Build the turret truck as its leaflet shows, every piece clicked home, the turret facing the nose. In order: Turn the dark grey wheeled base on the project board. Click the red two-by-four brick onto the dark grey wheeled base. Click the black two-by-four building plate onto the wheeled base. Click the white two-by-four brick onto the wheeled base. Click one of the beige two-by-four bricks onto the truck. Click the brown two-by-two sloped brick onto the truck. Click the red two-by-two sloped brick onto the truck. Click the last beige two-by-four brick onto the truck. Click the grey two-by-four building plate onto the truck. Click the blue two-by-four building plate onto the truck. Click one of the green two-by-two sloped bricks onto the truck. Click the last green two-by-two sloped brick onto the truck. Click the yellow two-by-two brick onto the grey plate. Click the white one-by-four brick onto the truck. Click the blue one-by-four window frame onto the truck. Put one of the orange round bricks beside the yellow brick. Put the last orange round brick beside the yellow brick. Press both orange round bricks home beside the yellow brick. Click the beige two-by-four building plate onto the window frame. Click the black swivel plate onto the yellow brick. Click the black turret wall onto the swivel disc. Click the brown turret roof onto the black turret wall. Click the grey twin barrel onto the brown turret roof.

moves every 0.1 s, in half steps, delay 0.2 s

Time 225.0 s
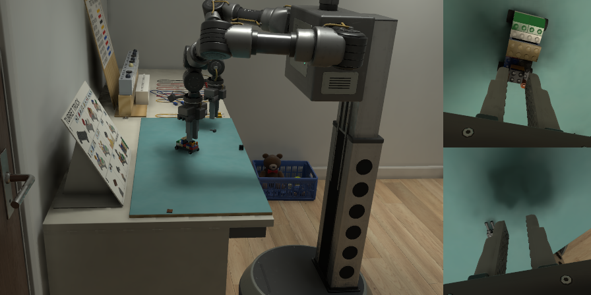C523 R500663723500600500543500590021e498562775 L481663654500600500561500579021e499565603

L500500500500500500480
hold
hold
hold
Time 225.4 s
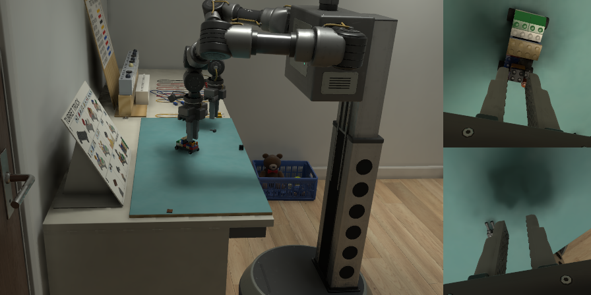C523 R500663723500600500543500590021e498562775 L481663654500600500561500579019e499565603

hold
L500506500
L500512500
L500516500
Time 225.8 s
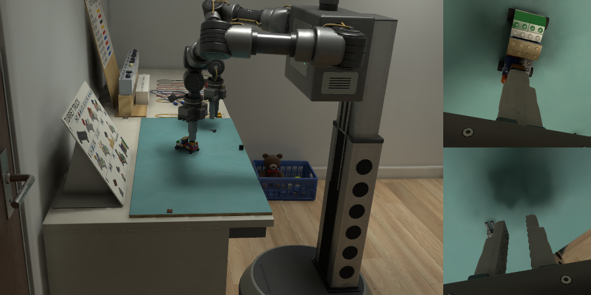C523 R500663723500600500543500590021e498562775 L481663654500600500561500579000e499565603

L500520498
L502520498
hold
hold
